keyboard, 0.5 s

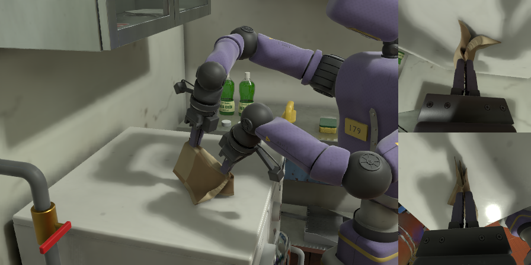R -17 381 911, -22 95 21, 71 0 71, 3. L 54 418 838, -30 83 48, -73 12 -68, 2. Camera 1358, -1 37 93, 100 2 0

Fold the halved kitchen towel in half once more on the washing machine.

R> d40 r1 w20 k2 e20 l1 z3 L> d10 r2 s3 k3 e20 l1
